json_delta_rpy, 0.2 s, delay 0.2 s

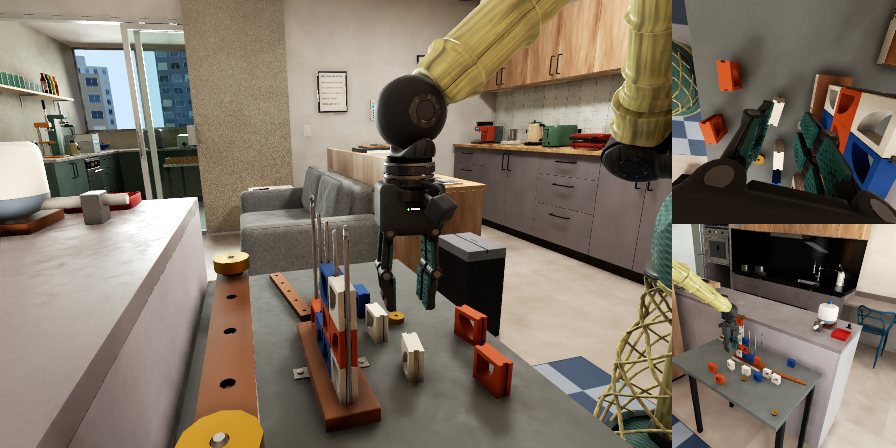R 803 -232 136, 1 1 -100, 85 -53 0, 38. Base. Camera 1145 106 350, -55 -80 -24, -82 57 -3

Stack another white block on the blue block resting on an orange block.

{"arm": {"position": {"x": -2.7, "y": -0.1, "z": -11.6}}}
